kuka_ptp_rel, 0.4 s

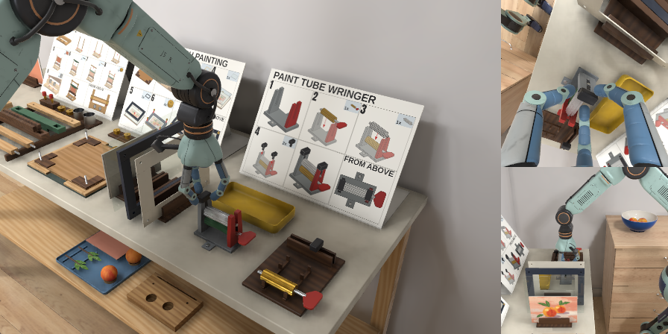R joints -9 36 91 -2 46 -4, 525 84 108, -1 -1 -100, 97 24 -1, 34, tips 0 -25 147, 22 13 147, -22 12 146. Torso joints 281. Base. Camera 63 -639 697, 55 66 -52, 77 -64 0

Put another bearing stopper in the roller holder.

PTP_REL {A1 0.01, A2 0.37, A3 0.04, A4 -0.01, A5 -0.40, A6 0.01}
GRIP(17.4)
SET_thumb({thumb_x 0.0, thumb_y 4.9, thumb_z 0.0})
SET_index({index_x -4.7, index_y -2.6, index_z 0.1})
SET_middle({middle_x 2.5, middle_y -1.3, middle_z 0.1})
